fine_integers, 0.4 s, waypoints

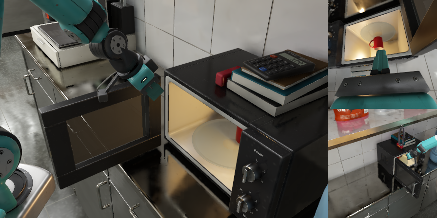R 568 -343 280, 37 -47 -80, 78 63 -1, 0. Camera -123 -497 682, 83 16 -54, 19 -98 0
56782,-34297,27991,10966,22971,-3714,0

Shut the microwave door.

58331,-25044,31869,11571,24177,-3004,5
